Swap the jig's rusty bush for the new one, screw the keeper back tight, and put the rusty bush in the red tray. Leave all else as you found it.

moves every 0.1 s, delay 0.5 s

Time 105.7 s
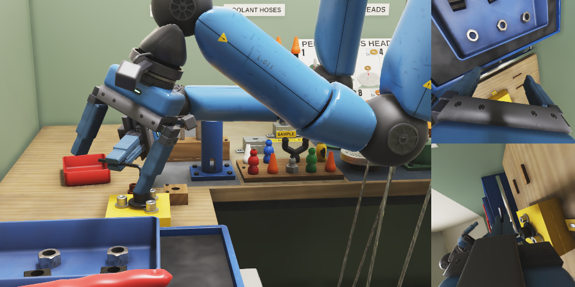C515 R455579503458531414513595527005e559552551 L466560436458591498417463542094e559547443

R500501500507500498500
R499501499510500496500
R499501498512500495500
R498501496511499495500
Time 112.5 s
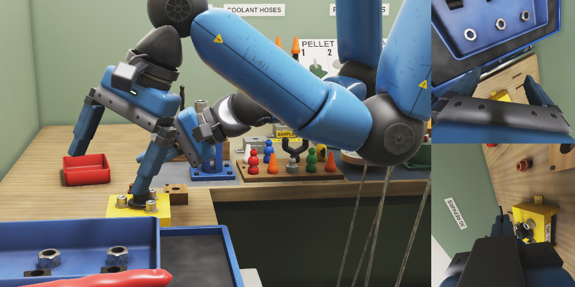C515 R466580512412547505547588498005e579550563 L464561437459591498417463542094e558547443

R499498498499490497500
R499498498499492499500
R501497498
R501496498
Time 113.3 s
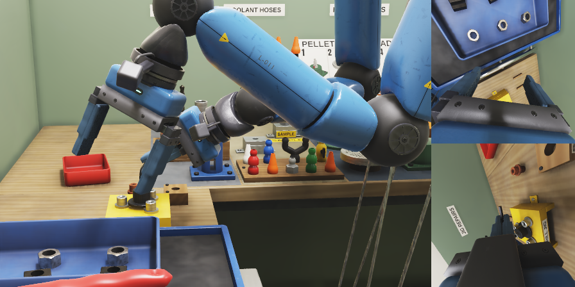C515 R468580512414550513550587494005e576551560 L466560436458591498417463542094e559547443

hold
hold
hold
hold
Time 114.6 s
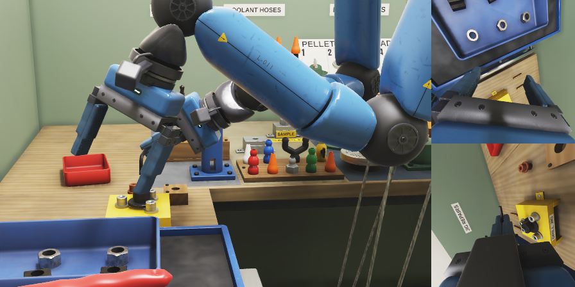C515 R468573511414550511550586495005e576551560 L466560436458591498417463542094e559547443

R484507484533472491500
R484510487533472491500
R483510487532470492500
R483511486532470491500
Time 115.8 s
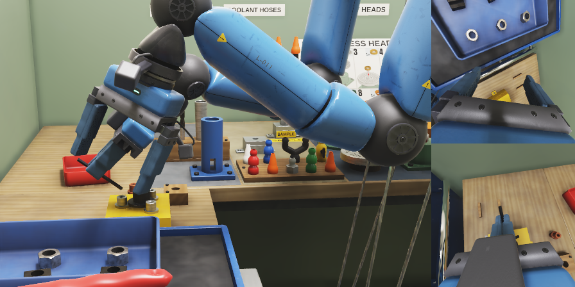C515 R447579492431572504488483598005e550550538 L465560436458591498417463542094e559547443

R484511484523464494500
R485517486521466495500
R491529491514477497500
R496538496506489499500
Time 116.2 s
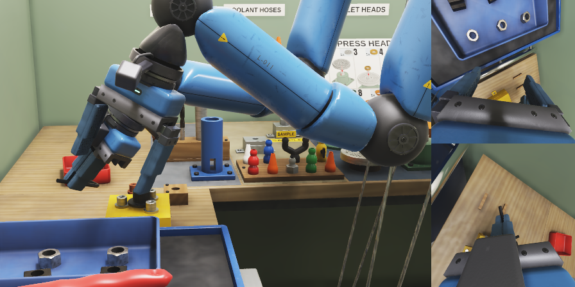C515 R440582485438578501440452564005e540546531 L466560436458591498417463542094e559547443

R499535499502496500500
R501527500
R502519500
R501512500
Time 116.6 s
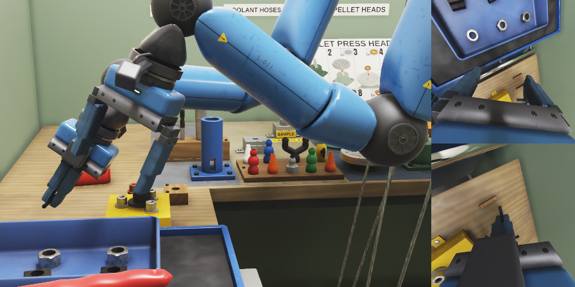C515 R432588478446584498416446506005e530540525 L465560436458591498417463542094e559547443

R500505500
R501503501500500500510
R501503501500500499508
hold
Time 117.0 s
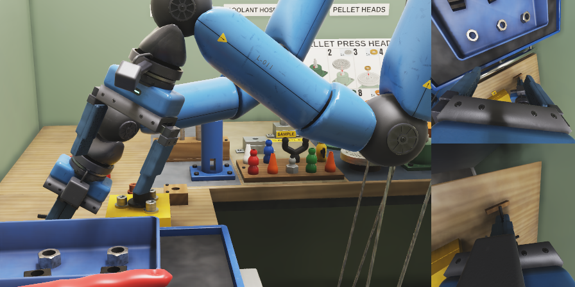C515 R431603477447585498415447494005e527538523 L465560436458591498417463542094e559547443

hold
hold
hold
R500499500
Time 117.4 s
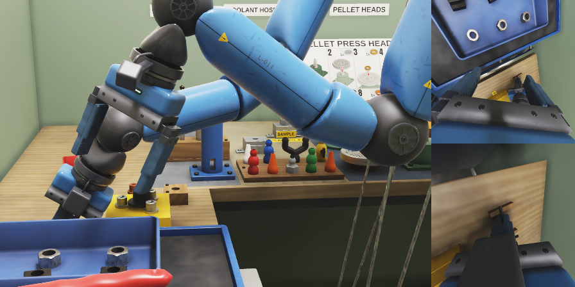C515 R431606477446584497416446494005e526538523 L466560436458591498417463542094e559547443

R503495500
R505490500
R507488500
R507486501
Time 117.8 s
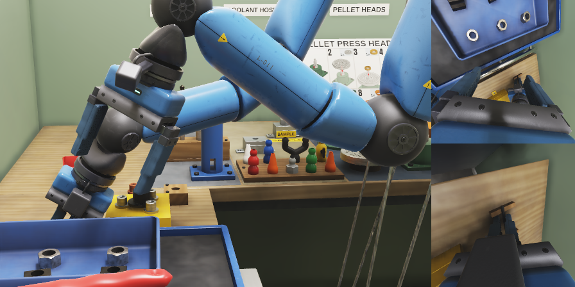C515 R431606477447585497415447494013e526538523 L465560436458591498417463542094e559547443

R505479501
R503471501500500500523
R503462506498503500500
R506459514495509499500
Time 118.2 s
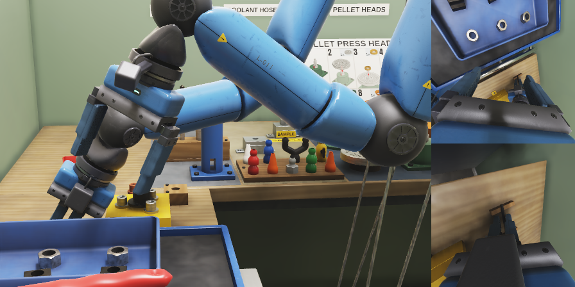C515 R433604477447585497415447494013e528539524 L465560436458591498417463542094e559547443

R514472529489518498500
R521488542483526498500
R524497549481530497500
R525500550481531496500
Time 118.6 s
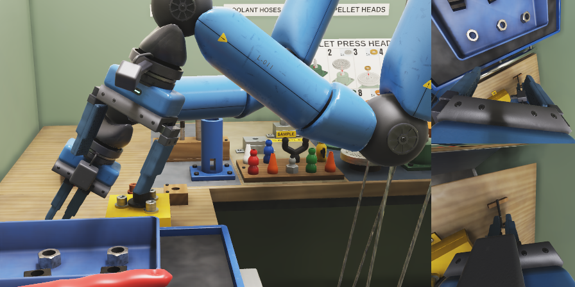C515 R435593478447585497415447495016e531541526 L465560436458591498417463542094e559547443

R525502550481531496500
R524502550481531497500
R524502549482531497500
R525502548482531496500
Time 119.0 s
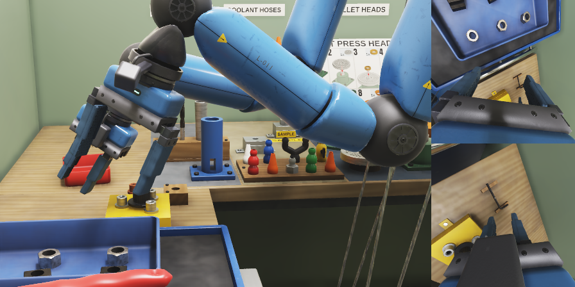C515 R442582492448586496418452530036e538546533 L465560436458591498417463542094e559547443

R524502548483530496500
R521504545484528496500
R513515532489521497500
R504524517494512498500
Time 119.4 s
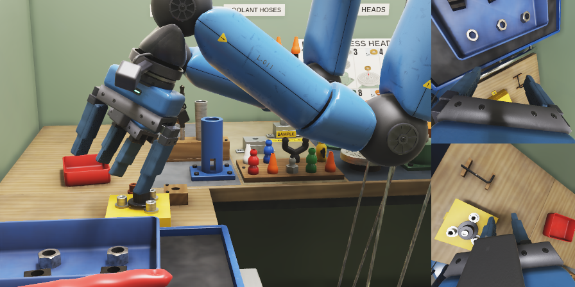C515 R453583514451587494441471576036e552551545 L465560436458591498417463542094e559547443

R498524506
R496519501500501500500
R498510499
hold
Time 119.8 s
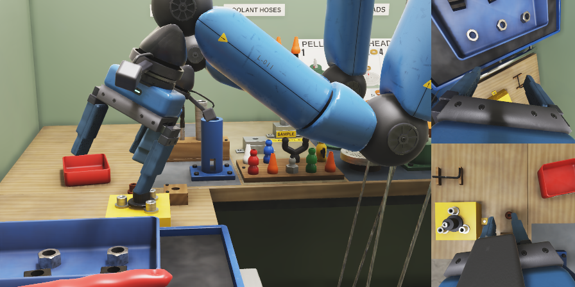C515 R463585534453588493479497598036e566552551 L466560436458591498417463542094e559547443

hold
hold
R500500500
hold
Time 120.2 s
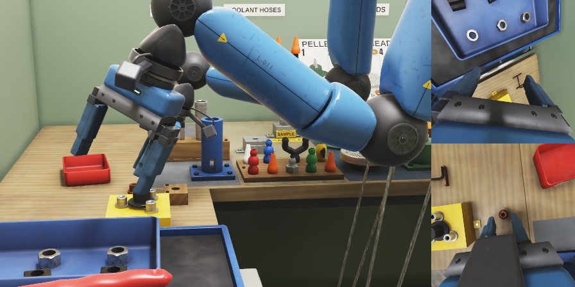C515 R462594536453588494486500599036e568552551 L465560436458591498417463542094e559547443

hold
hold
R498504500
R495508500
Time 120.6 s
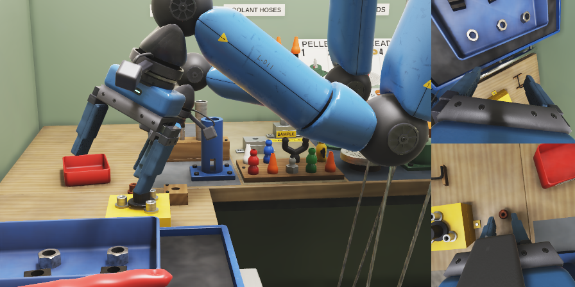C515 R462594536453588494486500599036e568552551 L466560436458591498417463542094e559547443

R494510499
R494510499
R494510499
R495508499
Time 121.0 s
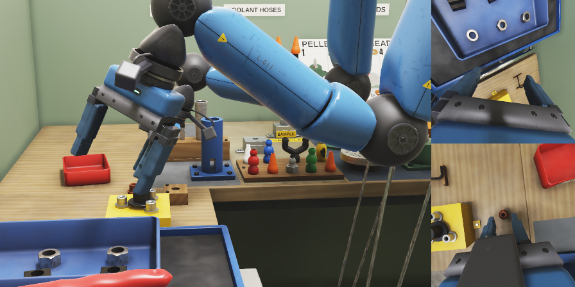C515 R462595536453588494486500599036e568552551 L465560436458591498417463542094e559547443

R498505500
R500501500500500500464
hold
hold
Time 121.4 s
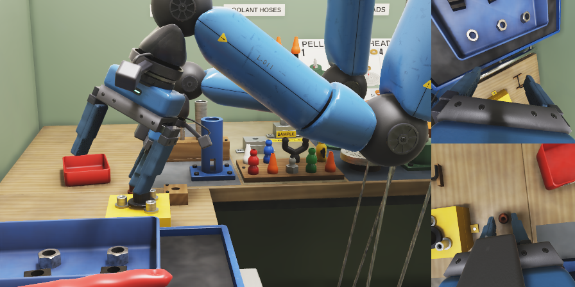C515 R460599536453588494486500599036e566552551 L465560436458591498417463542094e559547443

hold
hold
hold
hold
hold
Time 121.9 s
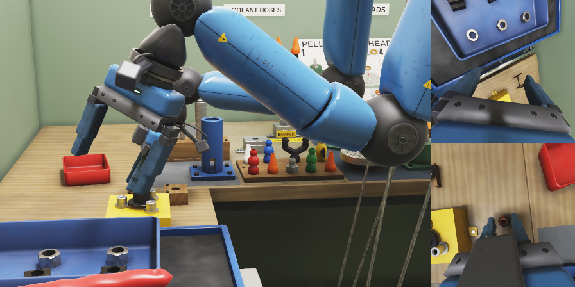C515 R459601536453588494486500599036e565552551 L465560436458591498417463542094e559547443

R500498500
R500490500
R500478501
R498465503
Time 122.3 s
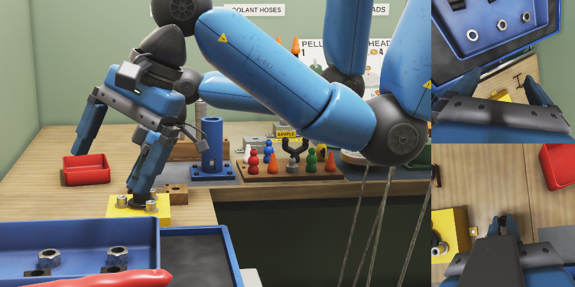C515 R458601536453588494486500599017e565552551 L465560436458591498417463542094e559547443

R493458508500502499500
R481467522500505499500
R470481536500508499500
R464492544500510500500
R461498547500511500500
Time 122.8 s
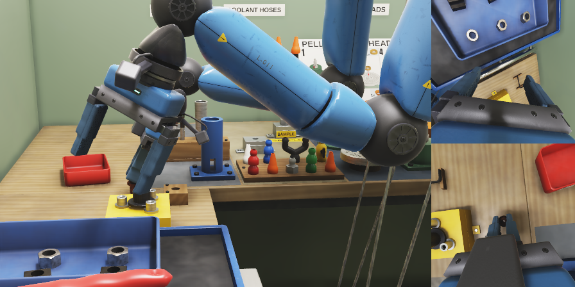C515 R458594536453588494486500599017e565552551 L465560436458591498417463542094e559547443

R461499547500511500500
R462499546501511501500
R465502543501510501500
R471506537501509501500
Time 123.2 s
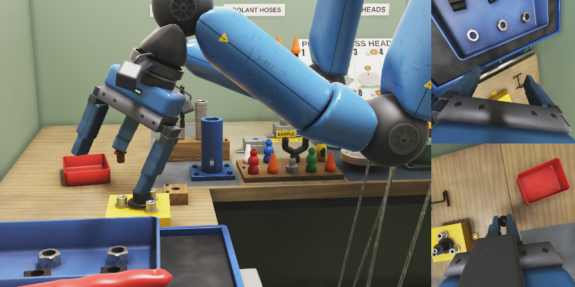C515 R449582547454589497495500600017e555551550 L466560436458591498417463542094e559547443

R482512522
R494516507500502500500
R500511500
hold
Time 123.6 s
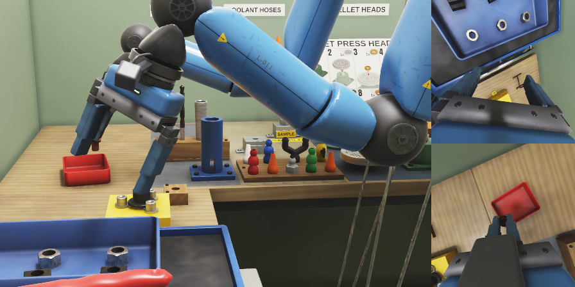C515 R432582568454589505511500599017e538548554 L465560436458591498417463542094e559547443

hold
hold
hold
R500509499500500501500
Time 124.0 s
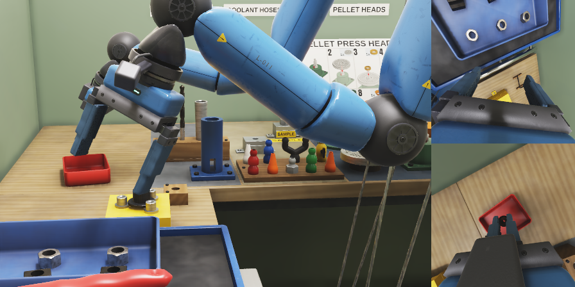C515 R426588576455589508518500598017e531545557 L465560436458591498417463542094e559547443

R500518499
R500522499
R500521499
R500517499
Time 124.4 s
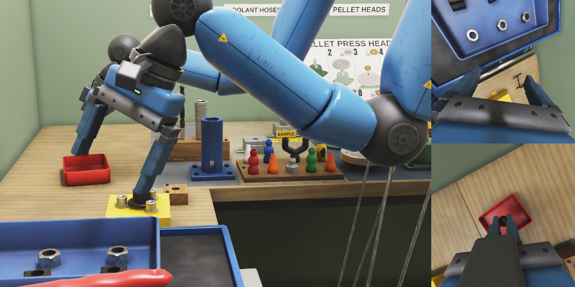C515 R426588576454589508518500598017e531545557 L466560436458591498417463542094e559547443

R500512500
R500506500
R500501500500500500513
hold
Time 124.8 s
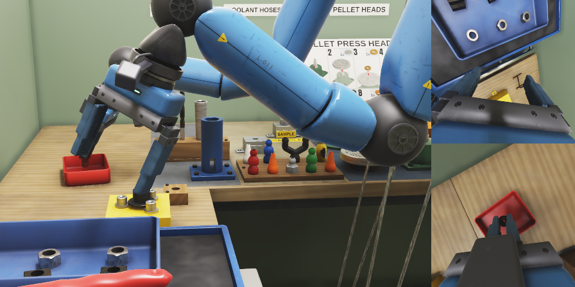C515 R426596576454588508518500598017e532545557 L465560436458591498417463542094e559547443

hold
hold
hold
hold
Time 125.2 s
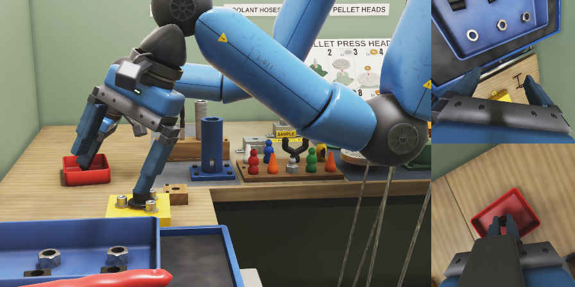C515 R425600575453588508518500598017e531545557 L466560436458591498417463542094e559547443

hold
hold
R501491500
R502482500500500500540
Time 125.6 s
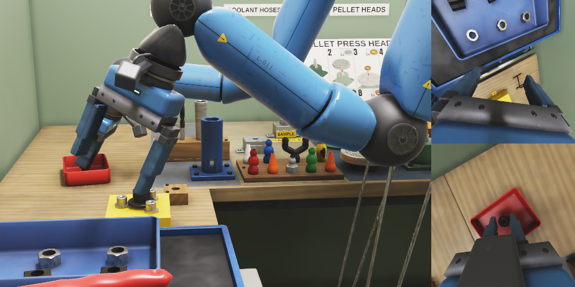C515 R425600575454588508518500598030e531545557 L465560436458591498417463542094e559547443

R504473499500500500540
R506466499500500500540
R507458499500500500540
R508453499500500499540
R508454499500500499530
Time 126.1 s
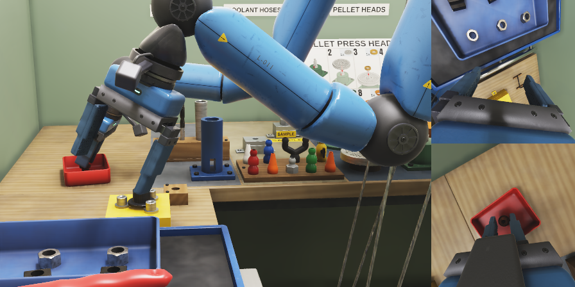C515 R426599575454588508518500598030e532545557 L465560436458591498417463542094e559547443

R507459499500500499500
R505470499
R503480499500500499500
R501490500
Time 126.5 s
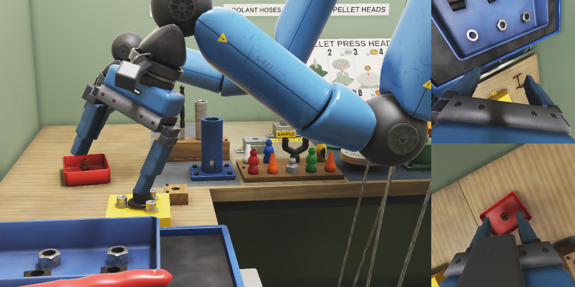C515 R428584575454588508518500598064e533546557 L465560436458591498417463542094e559547443

R500497500
hold
hold
hold
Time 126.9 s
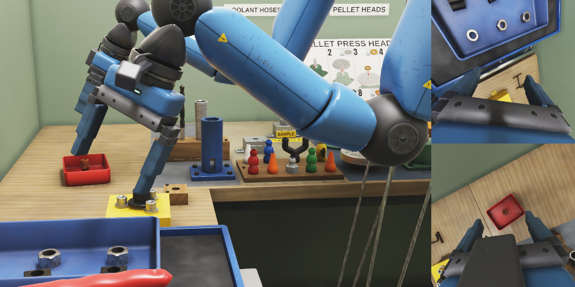C515 R431567575455589508518500598094e531545557 L465560436458591498417463542094e559547443

hold
hold
hold
hold
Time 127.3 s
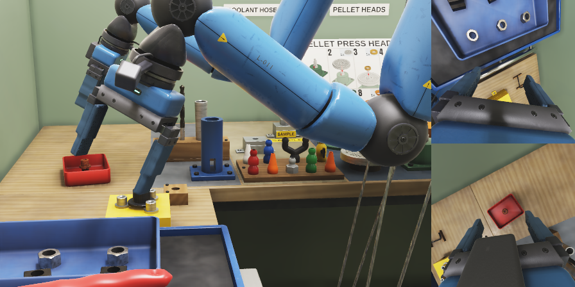C515 R431564574455589508518500598094e530544557 L465560436458591498417463542094e559547443

hold
hold
hold
hold
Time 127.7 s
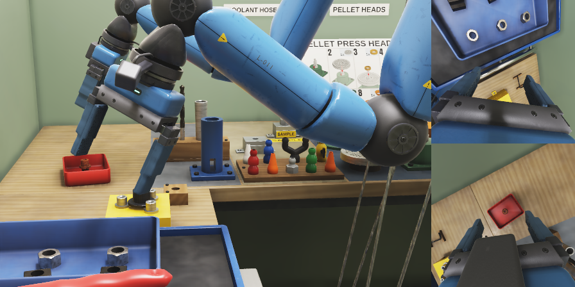C515 R431564574455589508518500598094e530544557 L465560436458591498417463542094e559547443

hold
hold
hold
hold
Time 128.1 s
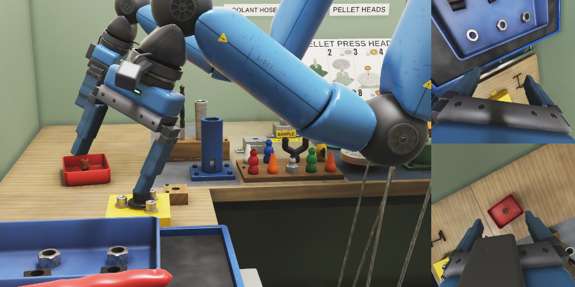C515 R431564574455589508518500598094e530544557 L465560436458591498417463542094e559547443

done
